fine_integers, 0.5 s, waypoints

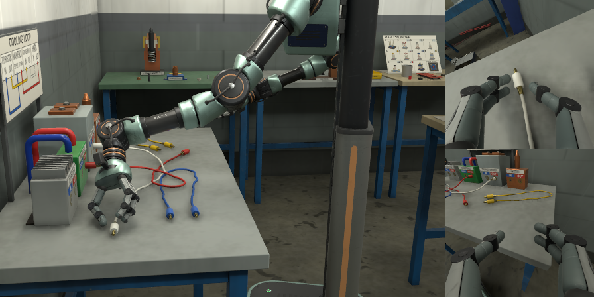R 393 -260 70, 74 57 -36, 63 -78 6, 49, tips 0 -34 145, 12 32 147, -12 32 147. L 452 669 26, -26 77 -58, 93 4 -36, 30, tips 0 24 145, 12 -22 147, -12 -23 146. Base. Camera 39 1669 487, 16 -95 -27, -99 -17 1
39288,-25989,6986,-21994,-8281,-15370,4860,0,-3386,14526,1151,3184,14658,-1152,3184,14658,45198,66876,2646,-16741,-14607,-4439,2981,0,2400,14528,1151,-2234,14684,-1151,-2349,14643,0,0,0

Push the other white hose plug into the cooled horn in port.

39220,-26032,7074,-21985,-8282,-15382,4909,0,-3423,14556,1151,3228,14659,-1152,3228,14659,45198,66876,1246,-16900,-14502,-4519,0,0,980,14062,1151,-1045,14359,-1152,-1074,14384,-22,-43,1
